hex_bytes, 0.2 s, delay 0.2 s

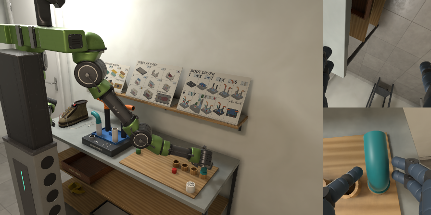R 287 803 1199, 45 68 57, 80 -4 -59, 43, tips 0 -30 145, 12 30 147, -12 29 147. L -808 772 1514, -21 90 38, -35 29 -89, 126, tips 0 75 145, 12 -74 147, -12 -74 147. Base. Camera 1700, 1 35 94, 100 -4 0

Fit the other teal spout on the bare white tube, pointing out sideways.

800800800800800800BCE80083B7FF8007BE8008007BD800800800800800800800000800800800800800800800800800800800800
